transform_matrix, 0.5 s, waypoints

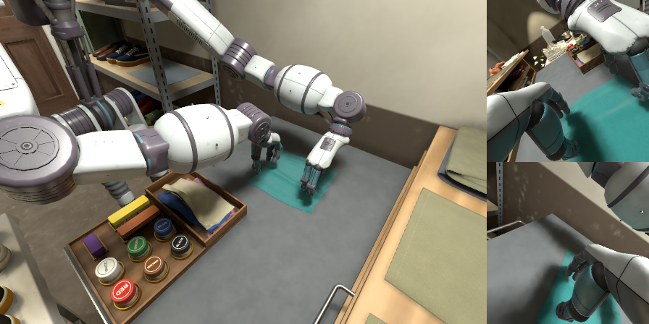R 538 179 61, -1 -4 -100, 15 99 -4, 62, tips 21 17 154, 30 99 155, 6 100 154. L 720 180 57, 1 -1 -100, 13 99 -1, 63, tips 21 -17 153, 30 -100 154, 6 -100 154. Base. Camera 804 -412 606, -39 66 -64, 87 50 -2
right matrix: -0.989 0.148 -0.007 0.538 0.148 0.988 -0.036 0.179 0.002 -0.037 -0.999 0.061; gripper: 0.062; thumb: 0.021 0.017 0.154; index: 0.030 0.099 0.155; middle: 0.006 0.100 0.154
left matrix: -0.991 0.135 0.013 0.720 0.135 0.991 -0.007 0.180 -0.013 -0.005 -1.000 0.057; gripper: 0.063; thumb: 0.021 -0.017 0.153; index: 0.030 -0.100 0.154; middle: 0.006 -0.100 0.154
base: 0.000 0.000 0.000

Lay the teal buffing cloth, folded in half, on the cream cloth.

right matrix: -0.991 0.132 -0.005 0.547 0.132 0.991 -0.005 0.224 0.005 -0.006 -1.000 0.052; gripper: 0.063; thumb: 0.021 0.016 0.154; index: 0.030 0.100 0.155
left matrix: -0.993 0.114 0.013 0.727 0.113 0.993 -0.020 0.210 -0.015 -0.018 -1.000 0.044
base: 0.000 0.000 -0.001
